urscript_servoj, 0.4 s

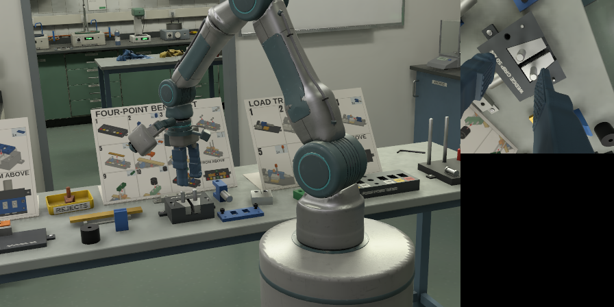R joints -33 22 114 1 45 -13, 425 262 108, -3 0 -100, -71 70 2, 50. Torso joints 131. Base. Camera -1154 523 637, 93 -23 -28, -25 -97 -4
servoj([-0.5799, 0.3822, 1.9898, 0.0190, 0.7902, -0.2248])
rq_move(113)
set_torso([0.131])
set_base([0.000, 0.000, 0.0000])

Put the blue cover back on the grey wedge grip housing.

servoj([-0.5544, 0.3529, 2.0376, -0.0020, 0.7564, 0.0800])
rq_move(69)
set_base([0.000, 0.000, -0.0002])
